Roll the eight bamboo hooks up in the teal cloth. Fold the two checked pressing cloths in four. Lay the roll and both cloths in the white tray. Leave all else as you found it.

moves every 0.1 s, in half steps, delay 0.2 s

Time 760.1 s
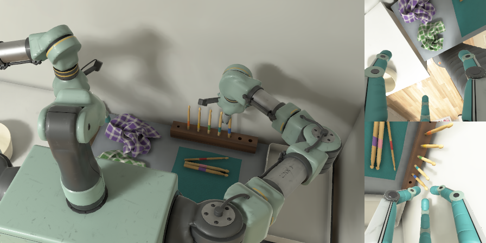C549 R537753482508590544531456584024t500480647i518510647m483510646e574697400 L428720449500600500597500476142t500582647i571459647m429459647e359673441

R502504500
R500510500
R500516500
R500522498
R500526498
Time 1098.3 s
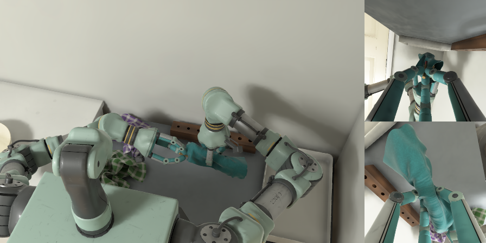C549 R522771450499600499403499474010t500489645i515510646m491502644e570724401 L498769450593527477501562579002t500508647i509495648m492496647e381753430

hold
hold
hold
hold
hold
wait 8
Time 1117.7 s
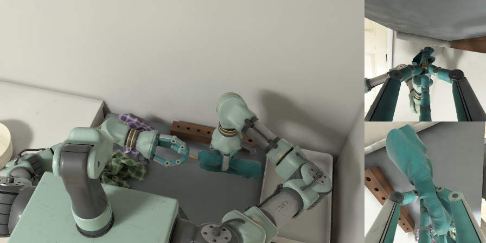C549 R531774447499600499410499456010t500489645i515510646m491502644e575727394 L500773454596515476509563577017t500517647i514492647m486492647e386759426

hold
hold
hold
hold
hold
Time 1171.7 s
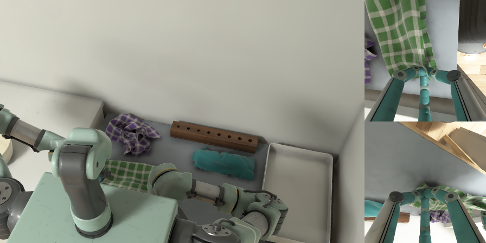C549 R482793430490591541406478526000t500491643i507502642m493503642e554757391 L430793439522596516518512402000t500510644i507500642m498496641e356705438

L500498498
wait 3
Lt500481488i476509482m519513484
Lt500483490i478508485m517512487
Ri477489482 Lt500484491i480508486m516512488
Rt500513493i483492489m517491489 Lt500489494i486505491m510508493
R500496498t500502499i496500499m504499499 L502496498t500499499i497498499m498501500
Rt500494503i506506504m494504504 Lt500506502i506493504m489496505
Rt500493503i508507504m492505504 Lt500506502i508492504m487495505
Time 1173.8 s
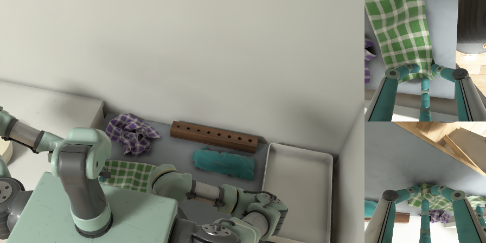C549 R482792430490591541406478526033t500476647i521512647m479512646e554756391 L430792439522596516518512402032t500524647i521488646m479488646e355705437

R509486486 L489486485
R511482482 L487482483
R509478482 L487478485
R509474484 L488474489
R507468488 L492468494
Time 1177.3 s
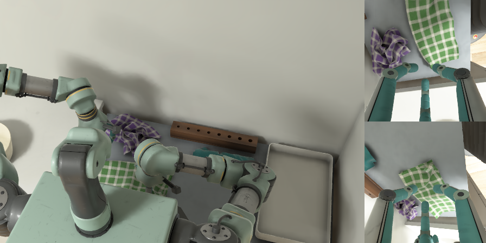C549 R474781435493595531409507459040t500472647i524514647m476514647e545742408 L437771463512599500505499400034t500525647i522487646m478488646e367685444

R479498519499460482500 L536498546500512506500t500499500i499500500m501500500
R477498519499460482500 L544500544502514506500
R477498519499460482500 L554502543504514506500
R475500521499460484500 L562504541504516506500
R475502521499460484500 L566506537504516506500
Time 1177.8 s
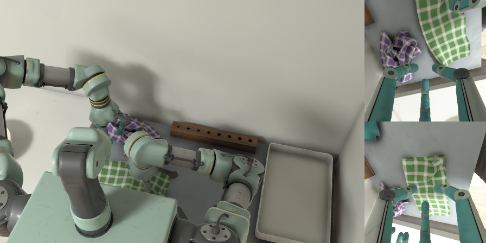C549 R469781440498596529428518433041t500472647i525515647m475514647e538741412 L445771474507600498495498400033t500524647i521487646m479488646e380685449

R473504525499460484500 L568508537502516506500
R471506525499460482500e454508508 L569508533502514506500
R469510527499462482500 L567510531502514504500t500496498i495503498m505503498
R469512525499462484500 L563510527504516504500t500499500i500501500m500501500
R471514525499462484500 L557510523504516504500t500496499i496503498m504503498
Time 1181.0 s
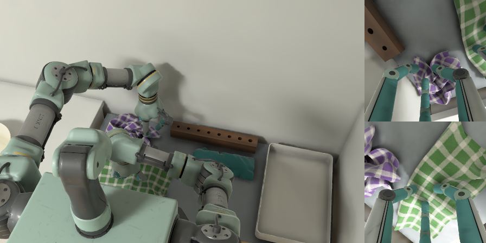C549 R458795451506596527485527405031t500477645i521511645m480511645e520749411 L472784488500600500477500403030t500523647i520488646m480489646e417697453

R500500494t500522488i473485482m527485483
R500500494t500516492i481489488m519490488
R500504494t500509497i489495496m512495495
R500506496t500503501i494500500m507498499
R502508498t500501501i497501502m504500501
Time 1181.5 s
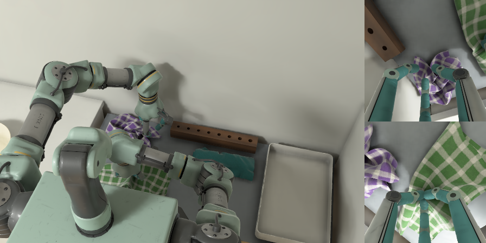C549 R458796450506596527485527405000t500491641i507501638m492502639e520749411 L472784488500600500476500403030t500523647i520488646m480489646e417697453

Rt500502501i497502502m504501501
Rt500501502i499503503m503501502
Rt500500502i500503503m502502502
Rt500500501i501504503m500503502
Rt500499501m499503502
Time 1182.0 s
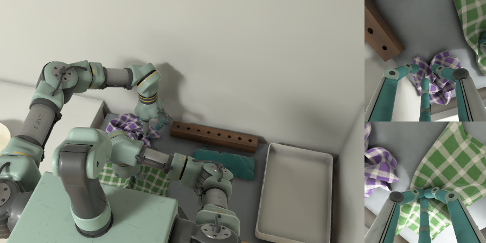C549 R458796451506596527485528405002t500490645i508501643m492502643e520749410 L472784488500600500477500403030t500523647i520488646m480489646e417697453

Ri501504502m498503502
Rt500496501i504506503m495505503
R502506496t500494501i506506503m494506503
R502506494t500494501i507507504m493506504
Ri508507504m492507504
Ri509508504m491508505
Rt500503499i502504502m497504503
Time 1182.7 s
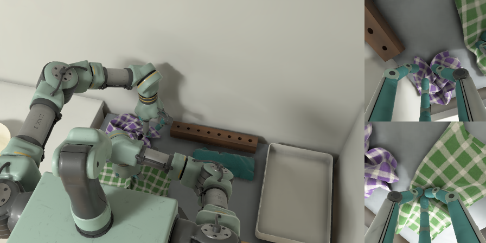C549 R458796451506596527484528405007t500484646i508503643m491503643e520749410 L472784488500600500476500403030t500523647i520488646m480489646e417697453

Rt500508497i496500499m503500500
R500508492t500515493i487494493m512495494 L500496498
Rt500520488i478490485m521490485
R502504494t500519488i476489482m523490483
R502504494
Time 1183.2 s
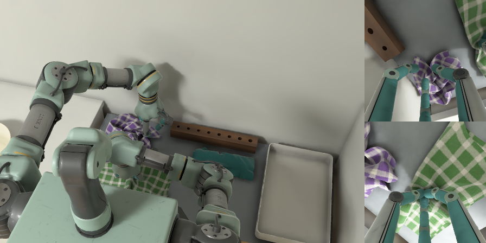C549 R458797450506596527485527405000t500492643i507500642m493500641e520750410 L472784488500600500476500403030t500523647i520488646m480489646e417697453

hold
R500504494t500518488
R500506494
hold
hold
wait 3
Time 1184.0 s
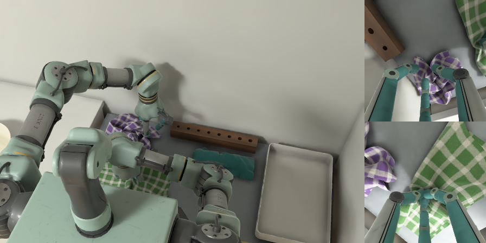C549 R458797450506596527485528405000t500492643i505500641m495500641e520750410 L472784488500600500476500403030t500523647i520488646m480489646e417697453

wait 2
R498504494
R496504494
R492504494
R492504496
R490502496
R490502496
hold
Ri478490483
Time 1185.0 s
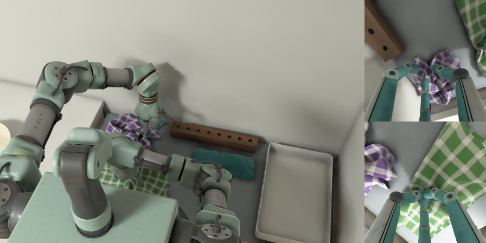C549 R457797449506596527485528405000t500492643i505500641m495500641e518750410 L472784488500600500476500403030t500523647i520488646m480489646e417697453

R498500498t500517489i479490484m520491485
R498498498t500515491i481492487m518492488
R496498498t500512494i485494491m514495492
R496498498t500510494i487495492m512496493
R496498498t500506497i492498496m508498497
R496498498t500497501i502504502m498504502
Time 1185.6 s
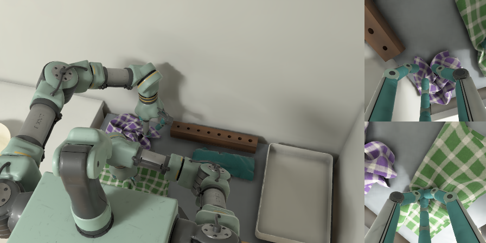C549 R456796449506596527485527405000t500491644i506501642m494501641e518750411 L472784488500600500476500403030t500523647i520488646m480489646e417697453

R496498500t500492503i509508505m491508505
R496498500t500491503i510509505m489509505
R496498498t500492502i513511505m487510505
R496500498t500496500i513510504m486510505
R494500498t500496500i515511504m484511505
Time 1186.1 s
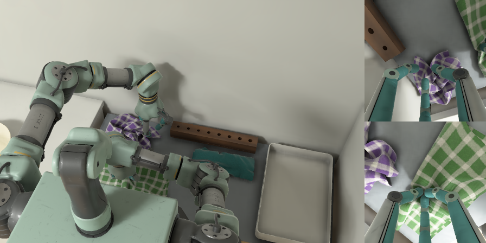C549 R455796450506596527485528405009t500483647i510504644m491504643e517749411 L472784488500600500476500403030t500523647i520488646m480489646e417697453

Ri514511504m485511505
Rt500498500i512510504m485510504
Ri511509504m486509504
Rm486509504
R500506494
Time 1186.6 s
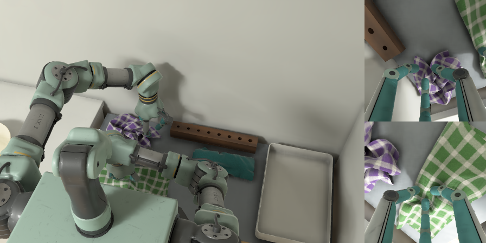C549 R454795450506596527485528405027t500478647i518511645m482511645e516748412 L472784488500600500477500403030t500523647i520488646m480489646e417697453

Ri510507504m487508504
Rt500501500i507504503m492505503
Rt500505499i498498500m502499500
Rt500508497i493495497m507496497
R500500496t500508497i491495497m509495497
R502490498t500495501i502502502m498502502
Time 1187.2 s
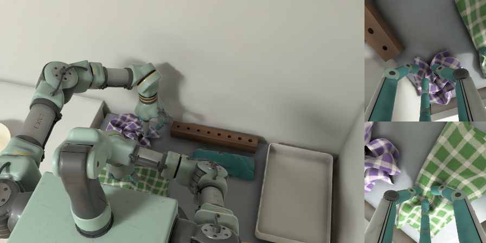C549 R454795449506596527485527405018t500484645i515508644m485508644e516749411 L472784488500600500476500403030t500523647i520488646m480489646e417697453

R502478498i506504503m494504504
R502474498t500493502i506504503m494504503
hold
hold
R502494498
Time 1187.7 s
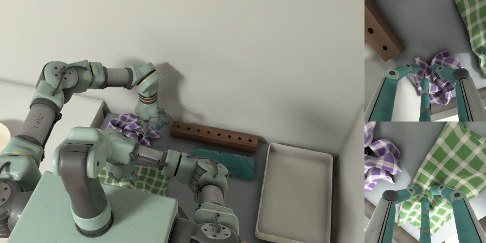C549 R454793450506596527485527405028t500478646i519511647m481511647e516747413 L472784488500600500476500403030t500523647i520488646m480489646e417697453

hold
hold
R502486496t500496500i504502500m497502500 L500490496
R504476496 L500484496
R506468496 L498478496
R508466494 L498478494
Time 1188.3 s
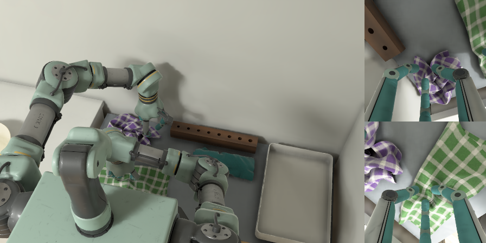C549 R454791450506596527485527405034t500475646i521512647m479512647e517746413 L472783488500600500476500403030t500523647i520488646m480489646e417696453

R512468495m499500500 L498480492
R514468493 L498480492
R520470493498506502500 L498482490
R528472491496510504500 L498482490
R543472488494514504500 L499484488
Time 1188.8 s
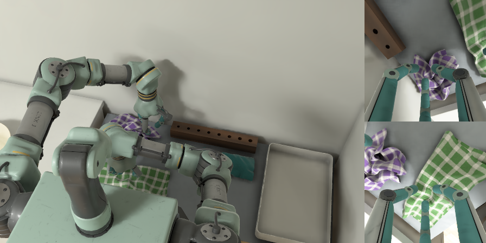C549 R457784449506596526483527405036t500474646i523513647m478513647e520741416 L472779487500600500477500403030t500523647i520488646m480489646e416693453

R555472484494516504500e554480502 L498484490
R567472479494516504500e566480497 L499488488
R577472476494516506500e576482492 L499490486
R585472474494516506500e587478488 L499492482500494500500
R591474472494518504500e591478482 L501492480500488500500t500501500i501499500m499499500
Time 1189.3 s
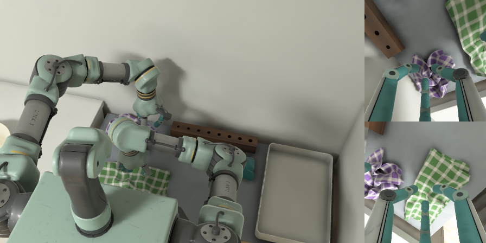C549 R468780446505597522473523406036t500474646i523513647m478513647e531736417 L471777486500600500477500403030t500523647i520488646m480489646e414691453

R595476472494518504500 L503492472500484500500
R597480470494516504500 L506492466500482500500t500501500i502499500m498499500
R595482472494516504500 L508494458500482500500t500501500
R593484472494516504500 L510494452500482500500t500501500
R585486476494516504500e578494458 L512494449500482500500t500501500
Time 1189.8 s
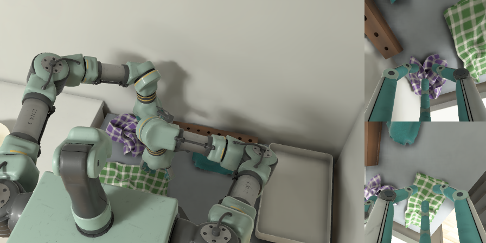C549 R487776440504598517462518409036t500474646i523513647m478513647e550731412 L472776480500600500487500401033t500525647i521487647m479488646e412689453

R579490478494516504500 L512494447500482500500t500501500i501500500m499499500
R573494479494516504500 L513496445500482500500t500501500
R571496481494516504500 L513496443500482500500t500501500i501499500m498499500
R569498481492516504500 L513496445500482500500t500501500m499500500
R569498481492516504500 L513498445500482500500
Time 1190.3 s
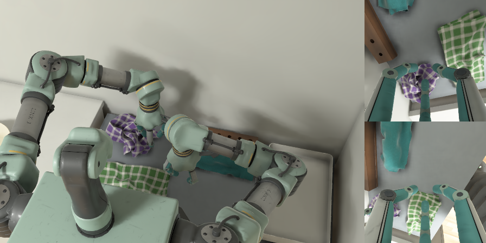C549 R505774436503599512450512414036t500474646i523513647m478513647e565729403 L475775469500600500501500400037t500526647i523487647m477487647e412688453

R569498483492516502500 L510498448500484500500
R569498483492516502500e546498454 L510500448500486500500
R565496483492514502500 L510502450500486500500
R561496485492514504500 L510506450500488500500
R553498486492514504500 L510508450498488500500
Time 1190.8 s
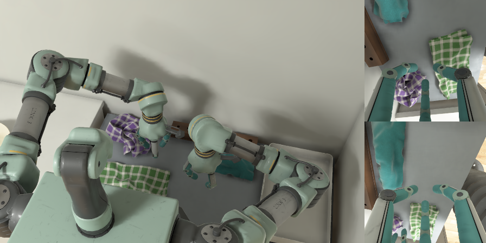C549 R519774432502600506440506420036t500474646i523513647m478513647e576728393 L478776459500600501512501401037t500527647i523486647m477487647e414687453

R545498488494516502500 L510510450500488500500
R534498492494516502500 L512512449500488500500
R522496493494516502500 L512516449500488500500
R512496497494510502500 L512518449500488498500
L510518448500488498500
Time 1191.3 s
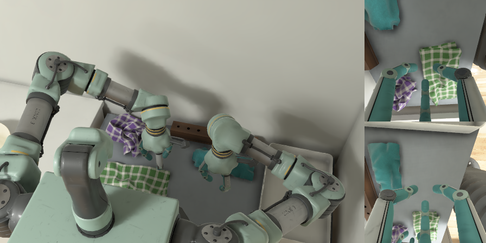C549 R527774430500600501432501427036t500474646i523513647m478513647e582726387 L481779448500600500520500402037t500527647i523486647m477487647e417689453

R500498498 L510518448500488498500
L510518450500488500500
L508514464
hold
hold
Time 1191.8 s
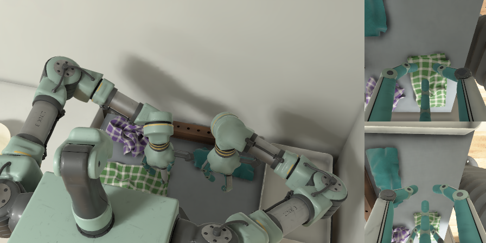C549 R528774430500600500431500427036t500474646i523513647m478513647e582725387 L483782440500600501528500404037t500527647i523486647m477487647e421693453

L498498496
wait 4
R496496498 L494498500
hold
R494496500
hold
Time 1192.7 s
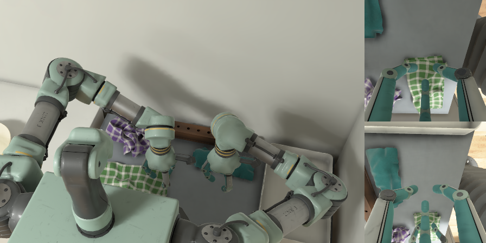C549 R528774430500600500431500427036t500474646i523513647m478513647e582725387 L483783439500600500528500404037t500527647i523486647m477487647e421693453

hold
R498498498
hold
L498504498
L498514500
L500526500500502500500t500501500i501500500m499500500
L500530500
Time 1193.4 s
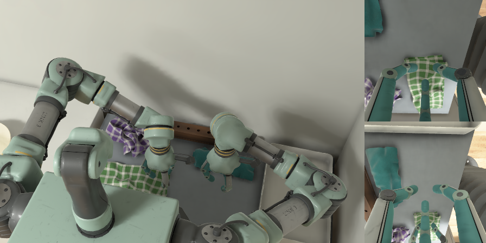C549 R528774430500600500431500427036t500474646i523513647m478513647e582725387 L483784439500600500528500404037t500527647i523486647m477487647e421694453

L500530500500504500500
L500528500
L500524500500504500500m500499500
L500522500
L498518498
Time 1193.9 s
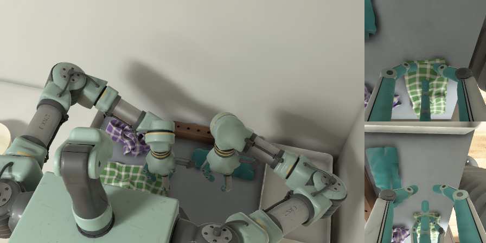C549 R528774430500600500431500427036t500474646i523513647m478513647e582725387 L483790439500600500526500404039t500528647i524486647m476487647e423698452

L498516498
L498512498
L498510500
hold
hold
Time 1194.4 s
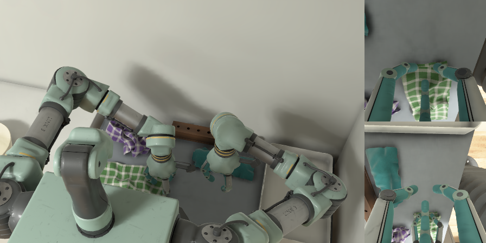C549 R528774430500600500431500427036t500474646i523513647m478513647e582725387 L484794439500600500525500403039t500528647i524486647m476486647e423701452

L498500498
hold
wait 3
L498500498
L498502498
L498504498
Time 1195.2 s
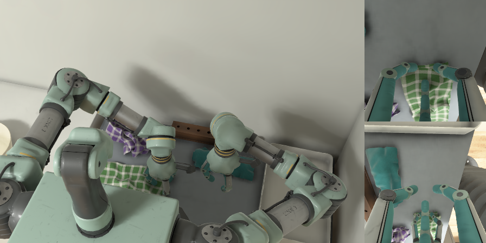C549 R528774430500600500431500427036t500474646i523513647m478513647e582725387 L484795440500600500525500403039t500528647i524486647m476486647e423701452

L498506498
L498506498
L496508498t500499500i499500500m501501500
L496506498t500494498i493504498m506504498
L494504500t500489496i486508494m514508494
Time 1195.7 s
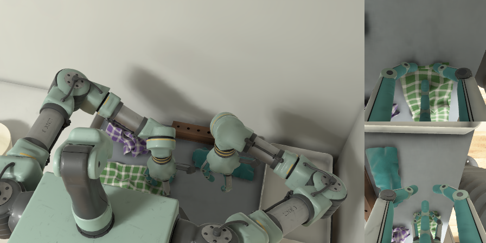C549 R528774430500600500431500427036t500474646i523513647m478513647e582725387 L484795439500600500525500403038t500527647i523486646m476486646e424702452

L492504500t500481492i477513488m523513488
L492502500t500478489i474515483m527516483
L492500500t500483492m519511488
L492500500t500489495i486507492m515507492
L492502500t500491496i487506494m514507493
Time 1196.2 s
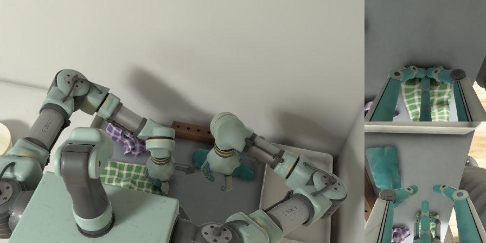C549 R528774430500600500431500427036t500474646i523513647m478513647e582725387 L483796440500600500525500403002t500510640i507498639m492497639e423703452

L492504500t500488494i485507491m517508490
L492504500t500488494i485507491m517508490
L490504500t500488494i485506492m516507491
L490504502
L490504502500500500500t500485492i482508488m519509487
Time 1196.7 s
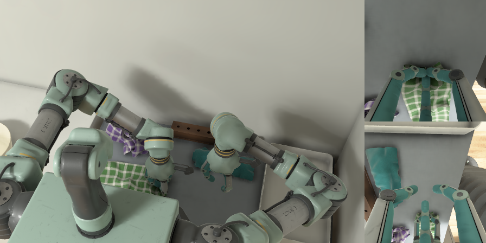C549 R528774430500600500431500427036t500474646i523513647m478513647e582725387 L482796440500600500525500403001t500510642i507498640m492497641e422702452

L490504502t500483491i480510486m522511485
L490506502t500483490i479510485m522511484
L488504501i479511484m523512484
Lt500483490m523512483
L488504499
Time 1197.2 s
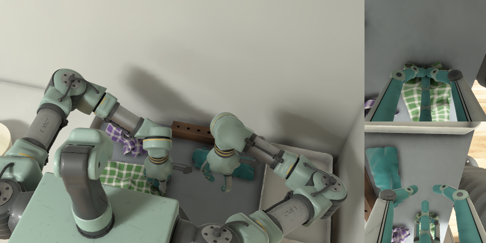C549 R528774430500600500431500427036t500474646i523513647m478513647e582725387 L481796440500600500525500403001t500509643i507498641m492497642e421702453

L490504500
L490504500i478511484
L490504500t500483489
hold
L492504500t500482489i478511483
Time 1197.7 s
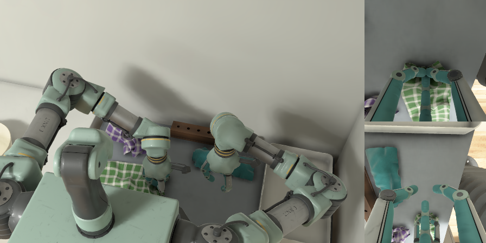C549 R528774430500600500431500427036t500474646i523513647m478513647e582725387 L480796440500600500525500403001t500509643i507498641m492497642e420702453

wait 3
L494500500
L494494500
L494490500
L494484498m524512482
L496480498
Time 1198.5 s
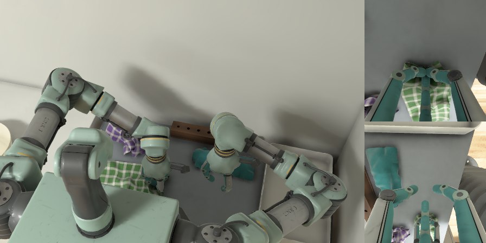C549 R528774430500600500431500427036t500474646i523513647m478513647e582725387 L479795441500600500525500403001t500509643i507497642m492496642e420701453

L496476498
L494474500
L492472500
L490468500
L490466502
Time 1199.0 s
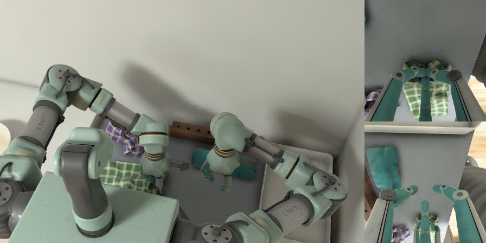C549 R528774430500600500431500427036t500474646i523513647m478513647e582725387 L478791441500600500525500403001t500509643i507497642m492496642e418698453

L488464501
L486464501
L488472499
hold
hold
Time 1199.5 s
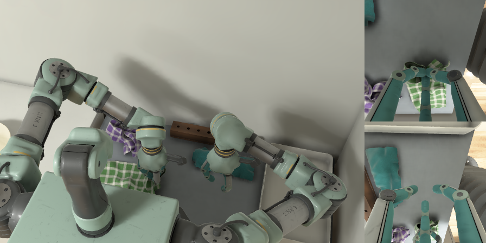C549 R528774430500600500431500427036t500474646i523513647m478513647e582725387 L476784441500600500525500403001t500509643i507497642m492496642e415693453

hold
hold
L490486500498500496500
L480472501498500494500
L470464503498498492500
L466462502498498492500
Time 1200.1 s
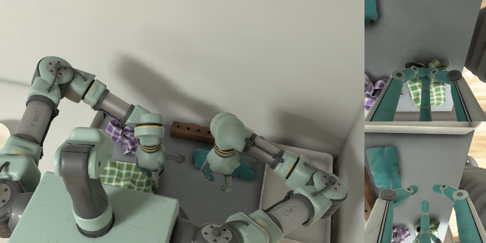C549 R528774430500600500431500427036t500474646i523513647m478513647e582725387 L476783441501600500525499403001t500509643i507497642m492496642e413692454

L464466502496498490500
L464470502496498490500
L462474504496498490500
L460478504496498492500
L458482504496498492500
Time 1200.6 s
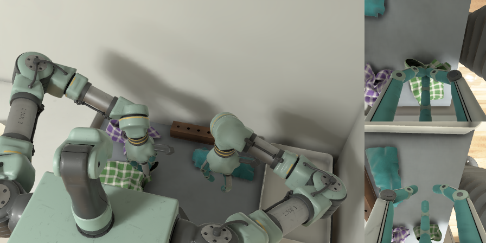C549 R527774430500600500431500427036t500474646i523513647m478513647e582725387 L469776442508600498526496404001t500509643i507497642m492496642e401689453

L456484504498498492500
L454486506498498490500
L454486506498498490500
L454490506496498492500
L454492506496498492500m524513482
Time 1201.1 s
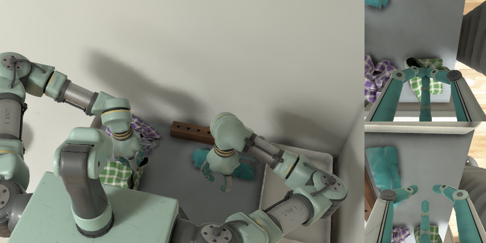C549 R527774430500600500431500427036t500474646i523513647m478513647e582725387 L460773444515599496527492404001t500509643i507497642m492496642e387688451

L454496506496496492500
L454500506496498490500
L454504506498498492500
L456508506498498492500
L456510506498498492500
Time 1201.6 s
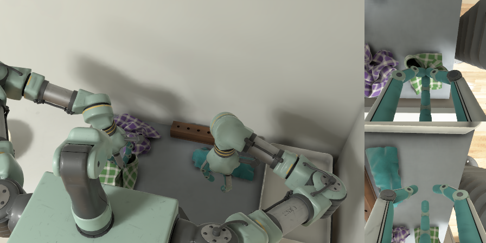C549 R527774430500600500431500427036t500474646i523513647m478513647e582725387 L450773445521597494528488405001t500509643i507497642m492497643e373689447

L456512504496498490500
L458514504496498490500
L460516504496498490500
L462518504498496492500
L464522502498498492500
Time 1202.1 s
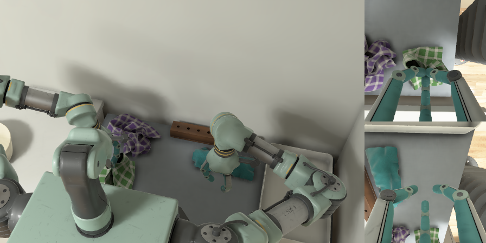C549 R527774430500600500431500427036t500474646i523513647m478513647e582725387 L442776447528596493529484405001t500509643i507497642m492497643e362693442

L466526502498498492500
L468530503498498490500
L470534503496498490500
L472534501498498492500
L480524499498498494500
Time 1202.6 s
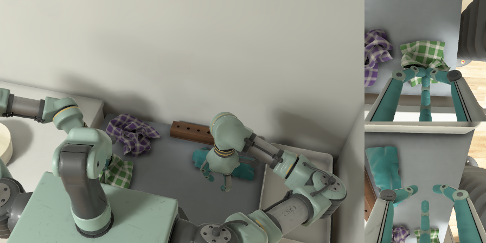C549 R527774430500600500431500427036t500474646i523513647m478513647e582725387 L435782448534593491529480406001t500509643i507497642m492497643e353698437

hold
hold
hold
hold
hold
L502498498
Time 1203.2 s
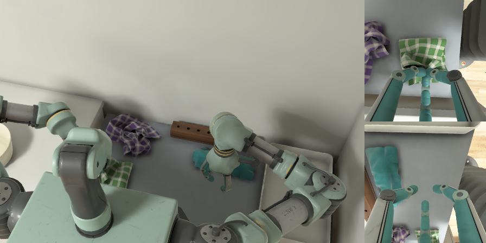C549 R527774430500600500431500427036t500474646i523513647m478513647e582725387 L433785448536593491529479407001t500509643i507497642m492497643e351700435

hold
L504498498
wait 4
L492502498500500502500
L486508499502500506500
L482514501502498508500
